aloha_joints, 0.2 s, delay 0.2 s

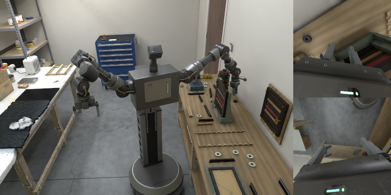R joints -5 140 7 97 -80 49 107, 378 -537 1279, 0 0 -100, 0 100 0, 110. L joints 13 118 -111 83 23 36 -56, 48 801 965, 23 -2 -97, 49 -86 13, 43. Torso joints 768. Base. Camera 1516 -535 2001, -83 26 -49, 33 94 -5
[0.233, 2.065, -1.932, 1.443, 0.393, 0.632, -0.984, 0.39, -0.093, 2.438, 0.121, 1.696, -1.405, 0.851, 1.870, 1.00, 0.768, 0.000, 0.000, 0.000]

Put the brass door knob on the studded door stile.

[0.001, 1.889, -1.791, 1.331, 0.207, 0.630, -1.046, 0.39, -0.092, 2.437, 0.120, 1.697, -1.405, 0.850, 1.870, 1.00, 0.768, 0.000, 0.000, 0.000]
